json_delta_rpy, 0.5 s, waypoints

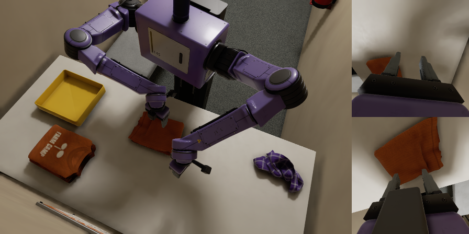R 308 71 132, 0 0 -100, -1 -100 0, 60. L 448 295 192, -1 0 -100, 100 -7 -1, 50. Base. Camera 698 420 1093, -41 -27 -87, -58 81 2

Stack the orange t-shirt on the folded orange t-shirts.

{"right": {"position": {"x": -0.7, "y": -0.2, "z": 0.3}, "rotation": {"roll": 0.0, "pitch": -0.1, "yaw": 0.0}}, "left": {"position": {"x": -0.1, "y": -0.6, "z": 0.2}, "rotation": {"roll": 0.1, "pitch": 0.0, "yaw": 0.0}}, "base": {"forward": 13.0, "left": 1.3, "turn_left": 11.6}}
